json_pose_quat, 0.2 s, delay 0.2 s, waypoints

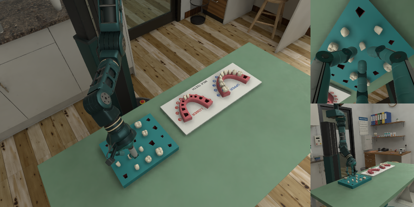R 398 -420 89, 1 1 -100, -98 18 0, 22, tips 0 -20 153, 17 10 152, -17 10 153. Base. Camera 702 -605 776, -39 48 -78, 83 56 -7
{"arm": {"position": [0.398, -0.420, 0.089], "rotation": [0.004, -0.641, 0.768, 0.001], "gripper": 0.022, "thumb": [0.000, -0.020, 0.153], "index": [0.017, 0.010, 0.152], "middle": [-0.017, 0.010, 0.153]}, "base": [0.000, 0.000, 0.000]}

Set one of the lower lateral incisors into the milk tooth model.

{"arm": {"position": [0.397, -0.419, 0.062], "rotation": [0.005, -0.642, 0.766, 0.001], "gripper": 0.023, "thumb": [0.000, -0.021, 0.152], "middle": [-0.017, 0.010, 0.152]}}
